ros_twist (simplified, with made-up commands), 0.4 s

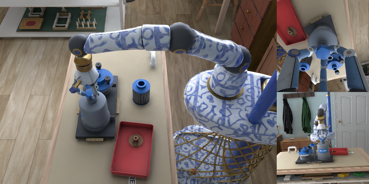R 608 220 1040, 0 0 -100, 77 -64 0, 36, tips 0 -26 146, 23 12 146, -21 15 146. Base. Camera 268 817 1874, 14 -60 -78, -97 -23 0

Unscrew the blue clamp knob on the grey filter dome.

twist: {linear: {x: 0.000, y: 0.001, z: 0.000}, angular: {x: 0.00, y: 0.00, z: 2.20}}
gripper: {position: 0.021}
thumb: {thumb_x: 0.000, thumb_y: 0.000, thumb_z: 0.000}
index: {index_x: 0.000, index_y: 0.000, index_z: 0.000}
middle: {middle_x: -0.001, middle_y: -0.003, middle_z: 0.002}
cmd_vel: {linear: {x: 0.000, y: 0.000}, angular: {z: 0.000}}
